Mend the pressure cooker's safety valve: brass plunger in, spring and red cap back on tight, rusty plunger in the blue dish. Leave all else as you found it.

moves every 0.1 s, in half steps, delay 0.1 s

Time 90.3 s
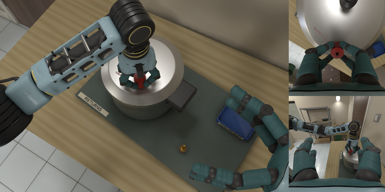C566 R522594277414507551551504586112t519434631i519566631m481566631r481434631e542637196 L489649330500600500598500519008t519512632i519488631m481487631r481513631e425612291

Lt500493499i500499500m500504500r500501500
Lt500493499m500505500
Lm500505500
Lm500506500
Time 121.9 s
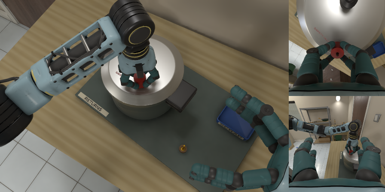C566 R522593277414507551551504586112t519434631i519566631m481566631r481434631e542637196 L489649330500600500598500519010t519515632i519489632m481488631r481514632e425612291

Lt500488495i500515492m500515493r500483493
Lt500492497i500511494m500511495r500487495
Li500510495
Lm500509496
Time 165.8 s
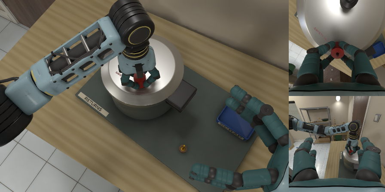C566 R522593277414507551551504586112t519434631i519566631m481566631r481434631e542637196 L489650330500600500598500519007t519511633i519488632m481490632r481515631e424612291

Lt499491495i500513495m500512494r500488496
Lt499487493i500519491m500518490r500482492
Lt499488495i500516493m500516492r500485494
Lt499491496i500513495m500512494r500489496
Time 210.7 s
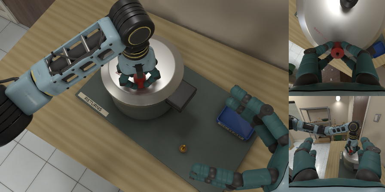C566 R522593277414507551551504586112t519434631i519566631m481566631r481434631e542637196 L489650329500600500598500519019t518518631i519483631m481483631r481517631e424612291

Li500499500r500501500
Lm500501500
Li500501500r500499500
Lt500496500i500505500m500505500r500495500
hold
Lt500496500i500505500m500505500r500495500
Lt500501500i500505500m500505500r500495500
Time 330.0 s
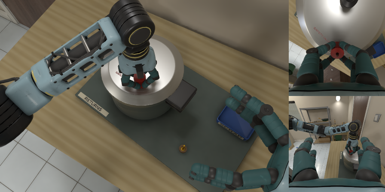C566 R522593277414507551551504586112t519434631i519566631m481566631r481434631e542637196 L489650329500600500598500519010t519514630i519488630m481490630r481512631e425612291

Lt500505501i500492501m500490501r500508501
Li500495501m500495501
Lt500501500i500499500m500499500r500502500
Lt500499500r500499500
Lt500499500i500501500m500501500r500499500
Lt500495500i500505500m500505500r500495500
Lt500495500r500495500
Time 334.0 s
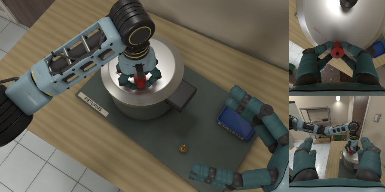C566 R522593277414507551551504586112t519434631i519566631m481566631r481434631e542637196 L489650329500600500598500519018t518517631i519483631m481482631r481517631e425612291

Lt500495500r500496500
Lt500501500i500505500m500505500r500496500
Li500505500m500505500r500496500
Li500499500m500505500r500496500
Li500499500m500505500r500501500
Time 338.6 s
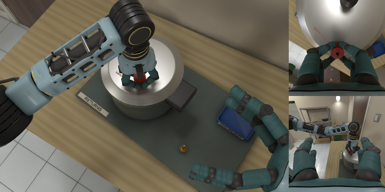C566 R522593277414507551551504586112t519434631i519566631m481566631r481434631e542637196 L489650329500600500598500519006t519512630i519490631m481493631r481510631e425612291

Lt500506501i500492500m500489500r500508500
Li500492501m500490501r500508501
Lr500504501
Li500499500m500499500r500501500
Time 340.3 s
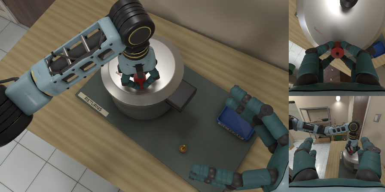C566 R522593277414507551551504586112t519434631i519566631m481566631r481434631e542637196 L489650329500600500598500519013t519516631i519486631m481491632r481513632e425612291

Lt500492497i500513495m500511494r500487495
Lt500489495i500518491m500517490r500481491
Lt500491497i500515493m500514492r500485493
Lt499495499i500511496m500511495r500489495
Lt499494498i500512495m500512494r500487494
Lt499495498i500511495m500510495r500489495
Li500511495
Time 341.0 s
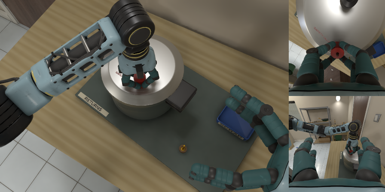C566 R522593277414507551551504586112t519434631i519566631m481566631r481434631e542637196 L489650329500600500598500519006t519512630i519490630m481493631r481510630e425612291

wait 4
Lt500498499i500506497m500506497r500494497
Lt500502500i500499499m500496499r500502499
Lt499505501i500493500m500490500r500507500
Lt499505502i500493501m500490501r500508501
Lt499505501i500493501m500490501r500507501
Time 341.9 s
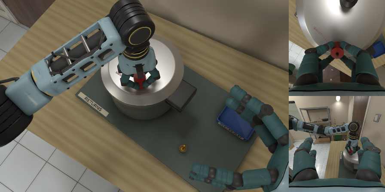C566 R522593277414507551551504586112t519434631i519566631m481566631r481434631e542637196 L489650329500600500598500519016t519516631i519485631m481485631r481515630e425612291

Li500497501m500495501r500504501
Lt500501500i500499500m500499500r500501500
Lt500499500
hold
Lt500495500i500505500m500506500r500495500
Lt500495500
Lt500495500i500505500m500505500r500495500
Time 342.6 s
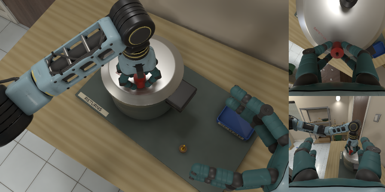C566 R522593277414507551551504586112t519434631i519566631m481566631r481434631e542637196 L489650329500600500598500519016t518516631i519484631m481484631r481516631e425612291

Lt501500500i500505500m500506500r500495500
Li500505500m500506500r500495500
Li500500499m500506500r500498500
Li500499500m500506500r500500499
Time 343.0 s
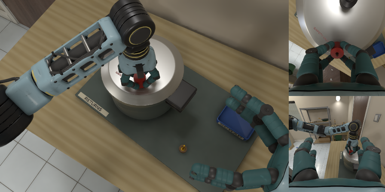C566 R522593277414507551551504586112t519434631i519566631m481566631r481434631e542637196 L489650329500600500598500519012t519516632i519488632m481489632r481512632e425612291

Lt499497499i500505498m500504498r500495498
Lt499492497i500512496m500510495r500489496
Lt500490496i500515494m500513493r500485494
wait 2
Li500513494
Lm500512494
Lt499497499i500508496m500507496r500492496
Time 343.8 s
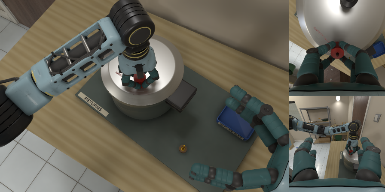C566 R522593277414507551551504586112t519434631i519566631m481566631r481434631e542637196 L489650329500600500598500519006t519512630i519490631m481492631r481510631e425612291

Lt499502500i500499499m500497499r500501499
Lt499506501i500493500m500490500r500507500
Lt499506501i500493500m500490500r500508500
Lt500505501i500493501m500491501r500508501
Li500496501m500496501r500504501
Lt500501500i500499500m500499500r500501500
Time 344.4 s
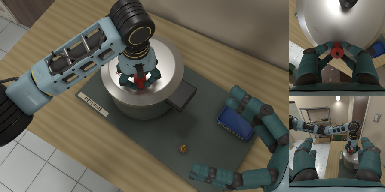C566 R522593277414507551551504586112t519434631i519566631m481566631r481434631e542637196 L489650329500600500598500519020t519518631i519482631m481482631r481518631e425612291

Lt500499500
Lt500499500r500499500
Lt500495500i500504500m500505500r500495500
Lt500495500
Lt500495500i500504500r500495500
Lt500501500i500504500m500505500r500495500
Lt500501500i500504500m500505500r500495500
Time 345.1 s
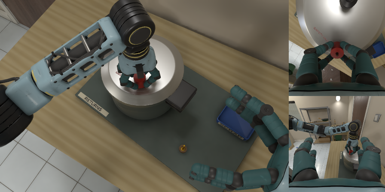C566 R522593277414507551551504586112t519434631i519566631m481566631r481434631e542637196 L489650329500600500598500519012t519515631i519486631m481488631r481513631e425612291

Li500504500m500505500r500495500
Li500499500m500505500r500501500
Lm500506500
Lm500506500
Lt500495498i500508497m500507496r500491496
Lt500490496i500515494m500513492r500484493
Lm500512493r500485494
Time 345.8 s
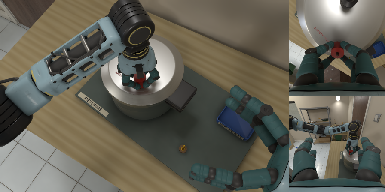C566 R522593277414507551551504586112t519434631i519566631m481566631r481434631e542637196 L489650329500600500598500519010t519514631i519488630m481492632r481511631e425612291

hold
Lr500487495
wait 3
Lt499494498r500488495
Lt499497499i500507497m500506497r500493497
Lt499502500i500499499m500497499r500502499
Lt500505501i500494501m500490500r500508500
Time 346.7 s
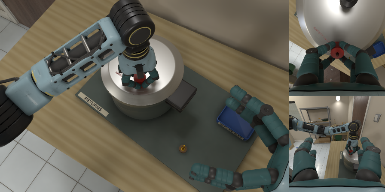C566 R522593277414507551551504586112t519434631i519566631m481566631r481434631e542637196 L489650329500600500598500519008t519513630i519489630m481492631r481510631e425612291

Lt500505501i500493501m500490501r500508501
Lt500505501i500493501m500490501r500508501
Lt500502500i500496500m500496500r500504500
Li500499500m500499500r500501500
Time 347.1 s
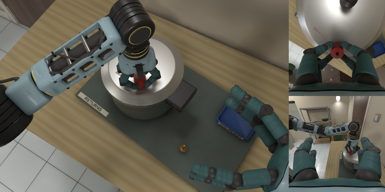C566 R522593277414507551551504586112t519434631i519566631m481566631r481434631e542637196 L489650329500600500598500519020t519518631i519482631m481482631r481518631e425612291

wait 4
Lt500495500i500505500m500505500r500495500
hold
Lt500495500i500505500m500505500r500495500
Lt500501500i500505500m500505500r500495500
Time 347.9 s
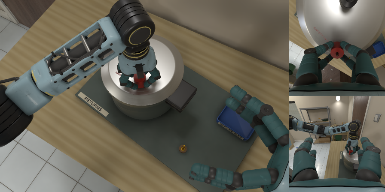C566 R522593277414507551551504586112t519434631i519566631m481566631r481434631e542637196 L489650329500600500598500519012t519514631i519486631m481486631r481514631e425612291

Li500505500m500505500r500495500
Li500499500m500505500r500499500
Li500499500m500506500
Lm500506499r500500499
Lt500498499i500504498m500504498r500495498
Lt500494498i500511496m500510495r500488496
Lt500490496i500517493m500516492r500482493
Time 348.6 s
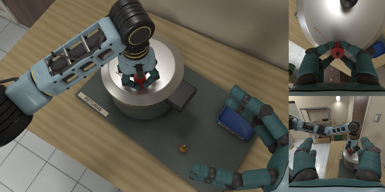C566 R522593277414507551551504586112t519434631i519566631m481566631r481434631e542637196 L489650329500600500598500519010t519515630i519488631m481492631r481511631e425612291

Lt500489496i500518492m500517491r500482492
Lt500492497i500514494m500514493r500486493
Lt499495499i500511496m500511495r500489495
hold
Lt499495498i500511495
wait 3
Lm500511495
Lt500498499i500507497m500506497r500493497
Lt500502500i500499499m500496499r500502499
Lt500505501i500493500m500490500r500508500
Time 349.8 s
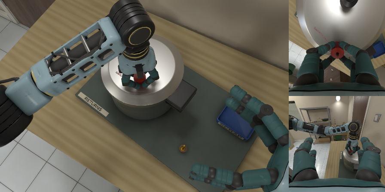C566 R522593277414507551551504586112t519434631i519566631m481566631r481434631e542637196 L489650329500600500598500519008t519513630i519489631m481492631r481511631e425612291

Lt499505501i500493500m500490500r500508500
Lt499505501i500493501m500490501r500508501
Lt500502501i500496501m500496501r500504501
Li500499500m500499500r500501500
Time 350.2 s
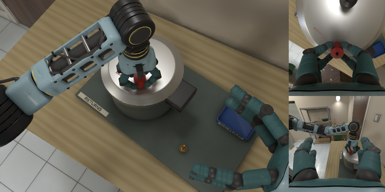C566 R522593277414507551551504586112t519434631i519566631m481566631r481434631e542637196 L489650329500600500598500519020t519518631i519482631m481482631r481518631e425612291

Lt500499500
Lr500499500
Lt500494500i500505500m500505500r500495500
hold
Lt500494500m500505500r500495500
Lt500500499i500505500m500505500r500495500
Li500505500m500505500r500495500
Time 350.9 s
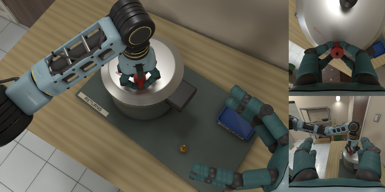C566 R522594277414507551551504586112t519434631i519566631m481566631r481434631e542637196 L489650330500600500598500519011t519513632i519486631m481487631r481513631e425612291

Li500501500m500505500r500497500
Li500499500m500505500r500500499
Lm500506499r500500499
Li500502499m500502499r500497499
Lt500495499i500509497m500508496r500490497
Lt500491497i500515494m500514493r500484494
Lt500489495i500519491m500518490r500481491
Li500517492
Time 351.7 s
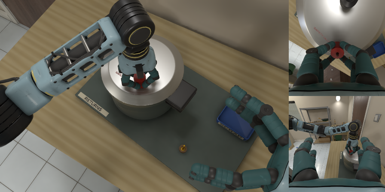C566 R522593277414507551551504586112t519434631i519566631m481566631r481434631e542637196 L489650329500600500598500519005t519512630i519490630m481493630r481509631e425612291

Lm500516492
Lt499494498i500514494m500513494r500486494
Lt499496498i500511495m500511495r500489495
hold
Lm500511495
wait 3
Lt500497500i500506498m500506498r500494498
Lt500501500i500501500m500501500r500501500
Lt500502500i500498500m500498500r500502500
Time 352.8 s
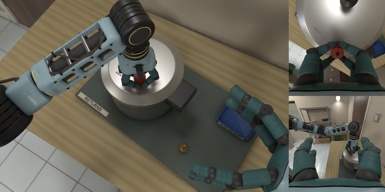C566 R522593277414507551551504586112t519434631i519566631m481566631r481434631e542637196 L489650329500600500598500519008t519513630i519489631m481492631r481511631e425612291

Lt500504500i500496500m500496500r500504500
hold
Lt500502500
Lt500500499m500499499
Lt500498499i500499499m500499499
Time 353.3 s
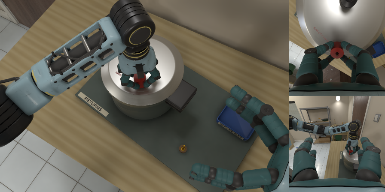C566 R522593277414507551551504586112t519434631i519566631m481566631r481434631e542637196 L489650329500600500598500519014t519516629i519485631m481488630r481514631e425612291

hold
Lt500498500
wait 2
Lt499499502i500502501m500502501r500495500
hold
Lt499498501i500503501m500503501r500495500
Lt500495500i500504500m500504500r500501500
Lt500495500i500505500m500505500
Lt500494500i500501500m500506500
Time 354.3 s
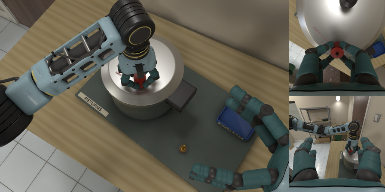C566 R522593277414507551551504586112t519434631i519566631m481566631r481434631e542637196 L489650329500600500598500519010t519513632i519487631m481489632r481512632e425612291

Lt500493499m500506499
L498500498t500492499
Lt500495498i500506498m500507497r500494498
Lt499491495i500513495m500513494r500487495
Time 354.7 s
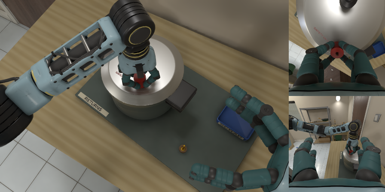C566 R522593277414507551551504586112t519434631i519566631m481566631r481434631e542637196 L489649329500600500598500519007t519510633i519486632m481491632r481513631e425612291

Lt499487493i500520491m500519490r500482492
Li500519491m500520490r500483492
Lt499490495i500516493m500516492r500487494
Lt499492496i500513494m500513493r500490495
hold
Lr500489495
Lm500513494
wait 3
Li500512495
Lt499495498i500508496m500507496r500494497
Lt499503500i500499499m500497499r500502500
Lt499508500i500493500m500490500r500507501
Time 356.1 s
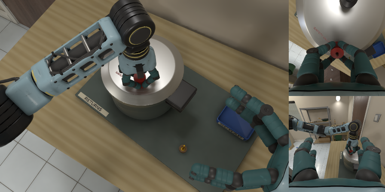C566 R522593277414507551551504586112t519434631i519566631m481566631r481434631e542637196 L489650329500600500598500519005t520510631i519489631m481492631r481510630e425612291

Lt499508500i500493500m500490500r500508501
Lt499507500i500493500m500490500r500507500
Li500497500m500495500r500504500
Lt500501500m500499500r500501500
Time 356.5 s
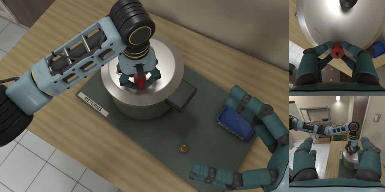C566 R522593277414507551551504586112t519434631i519566631m481566631r481434631e542637196 L489650329500600500598500519021t519519631i519482631m481482631r481518631e425612291

Lt500499500
Li500501500
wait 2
Lt500496500i500504500m500504500r500495500
hold
Lt500496500i500504500m500504500r500495500
Lt500501500i500504500m500504500r500495500
Lt500501500i500504500m500504500r500495500
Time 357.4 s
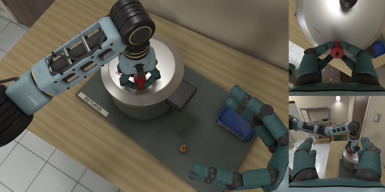C566 R522593277414507551551504586112t519434631i519566631m481566631r481434631e542637196 L489650329500600500598500519013t519516631i519486631m481487631r481513631e425612291

Li500499500m500504500r500495500
Li500499500m500505500r500501500
Lm500505500r500501499
Lm500505500
Lm500506500
Lt500497499i500505498m500505497r500494498
Lt500492497i500511495m500511494r500487495
Lt500488495i500517492m500517490r500482492
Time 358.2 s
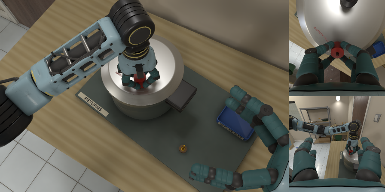C566 R522593277414507551551504586112t519434631i519566631m481566631r481434631e542637196 L489650329500600500598500519011t519515631i519488630m481492631r481511630e425612291

Lt500491497i500513495m500514493r500486494
Lt500495498i500510496m500511494r500489495
Lt500495498i500510496m500512494
Lm500511495r500490496
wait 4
Lt499498499i500506498m500506497r500494497
Lt499502501i500499500m500496500r500502500
Lt499505502i500494501m500490501r500507501
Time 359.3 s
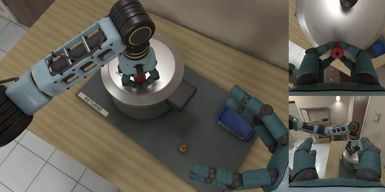C566 R522593277414507551551504586112t519434631i519566631m481566631r481434631e542637196 L489650329500600500598500519009t519513630i519488630m481492631r481511630e425612291

Lt499505501i500493501m500490500r500508501
Lt500505501i500494501m500490500r500508501
Lm500495500r500504500
Lt500501500i500499500m500499500r500501500
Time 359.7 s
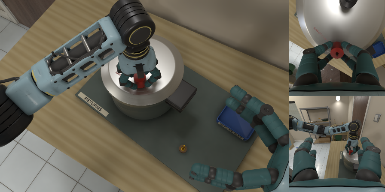C566 R522593277414507551551504586112t519434631i519566631m481566631r481434631e542637196 L489650329500600500598500519020t519518631i519482631m481482631r481518631e425612291

Lt500499500
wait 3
Lt500495500i500505500m500504500r500495500
hold
Lt500494500m500504500r500495500
Lt500500499i500505500m500504500r500495500
Li500505500m500504500r500495500
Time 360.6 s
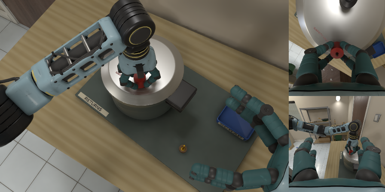C566 R522594277414507551551504586112t519434631i519566631m481566631r481434631e542637196 L489650330500600500598500519011t519514631i519487631m481487631r481513631e425612291

Li500501500m500504500r500495500
Li500499500m500505500r500500499
Lt500501500m500505500r500500499
Lm500505500
Lm500506500
Lt500498499i500505498m500504498r500496498
Lt500493498i500512496m500510495r500489496
Lt500489496i500517492m500516491r500483492
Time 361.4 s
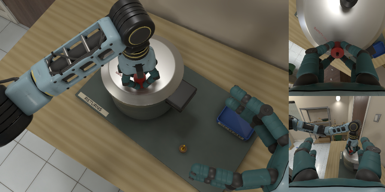C566 R522593277414507551551504586112t519434631i519566631m481566631r481434631e542637196 L489650329500600500598500519010t519515630i519488631m481492631r481511631e425612291

Lt500491497i500515493m500515492r500485493
Lt500495498i500511495m500511494r500489495
Li500511495m500512494r500488495
Lt499494497i500513494m500513493r500487494
Lt499495498i500511495m500512494r500488495
Lt499494498i500513494m500513493r500487494
Lt500493497i500515493m500515492r500485493
Lt500492497m500516492r500484493
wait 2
Lt499494498i500513494m500513493r500487494
Lt499499499i500505497m500504497r500495497
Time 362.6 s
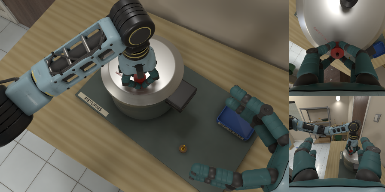C566 R522593277414507551551504586112t519434631i519566631m481566631r481434631e542637196 L489650329500600500598500519006t519512629i519490630m481493630r481510630e425612291

Lt499505501i500496500m500493500r500505500
Lt499506502i500492501m500490501r500508501
Lt499506502i500492501m500489501r500508501
Lt500505501i500493501m500491501r500507501
Lt500501500i500498500m500497500r500503500
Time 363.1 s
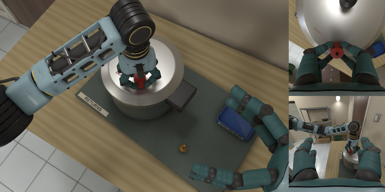C566 R522593277414507551551504586112t519434631i519566631m481566631r481434631e542637196 L489650329500600500598500519020t518518631i519482631m481482631r481518631e425612291

Lr500501500
Li500501500r500499500
Lm500501500
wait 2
Lt500495500i500505500m500505500r500495500
hold
Lt500495500i500505500m500505500r500495500
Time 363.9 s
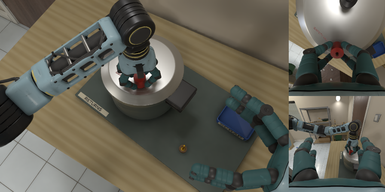C566 R522593277414507551551504586112t519434631i519566631m481566631r481434631e542637196 L489650329500600500598500519014t518515631i519485631m481485631r481515631e425612291

Lt500500499i500505500m500505500r500495500
Lt500501500i500505500m500505500r500495500
Li500500499m500505500r500499500
Li500499500m500506500
Lm500506500
Lt500497499i500504499m500504498r500495498
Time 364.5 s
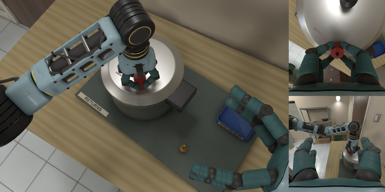C566 R522593277414507551551504586112t519434631i519566631m481566631r481434631e542637196 L489650329500600500598500519012t519515631i519487631m481491632r481512631e425612291

Lt500493497i500511496m500509495r500488495
Lt500489495i500517492m500516491r500482492
Lt500488495i500518491m500518490r500482491
Lt500490496m500517491r500483492
Lt500495498i500511495m500511495r500489495
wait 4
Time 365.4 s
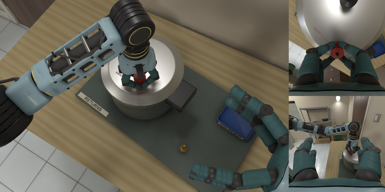C566 R522593277414507551551504586112t519434631i519566631m481566631r481434631e542637196 L489650329500600500598500519007t519512630i519489630m481492631r481510630e425612291

Lt499498499i500506497m500506497r500493497
Lt499503500i500499499m500497499r500502499
Lt499506502i500493501m500490501r500508501
Li500493501m500490501r500508501
Lt500505502i500493501m500491501r500508501
Lt500502500i500497500m500496500r500504500
Li500499500m500499500r500501500
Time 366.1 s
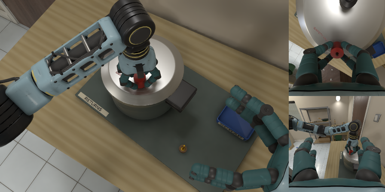C566 R522593277414507551551504586112t519434631i519566631m481566631r481434631e542637196 L489650329500600500598500519020t519518632i519482631m481482631r481518631e425612291

hold
Lt500499500r500499500
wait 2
Lt500495500i500505500m500506500r500495500
Lt500495500
Lt500495500i500505500m500506500r500495500
Lt500500499i500505500m500506500r500495500
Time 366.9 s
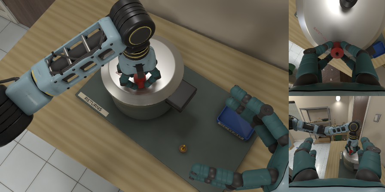C566 R522593277414507551551504586112t519434631i519566631m481566631r481434631e542637196 L489650330500600500598500519013t519514631i519485631m481486631r481514631e425612291

Lt500501500i500505500m500506500r500495500
Li500500499m500506500r500497500
Li500499500m500507499r500500499
Lt500495498i500507497m500507496r500493497
Lt500491496i500513495m500512493r500487494
Li500514494m500513493r500486494
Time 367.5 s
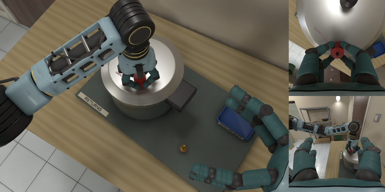C566 R522593277414507551551504586112t519434631i519566631m481566631r481434631e542637196 L489650329500600500598500519010t519514631i519488631m481491632r481511631e425612291

Li500513495
hold
hold
Lt500493498r500487495
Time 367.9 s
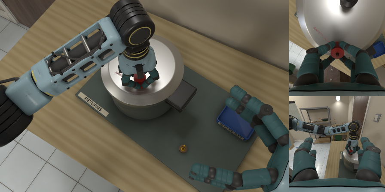C566 R522593277414507551551504586112t519434631i519566631m481566631r481434631e542637196 L489650329500600500598500519005t519511630i519490631m481492631r481510631e425612291

hold
Lt499496498i500508496m500507496r500492496
Lt499502500i500499499m500497499r500501499
Lt499506501i500493500m500491500r500507500
Lt500506501i500493500m500490500r500508500
Lt500506501i500493501m500491501r500508501
Lt500503501i500496501m500495501r500504501
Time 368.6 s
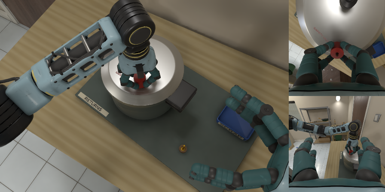C566 R522593277414507551551504586112t519434631i519566631m481566631r481434631e542637196 L489650329500600500598500519017t519517631i519484631m481484631r481516631e425612291

Lt500501500i500499500m500499500r500501500
Lt500499500
Li500501500m500501500
Lt500495500i500505500m500505500r500495500
Lt500495500
Lt500495500i500505500m500505500
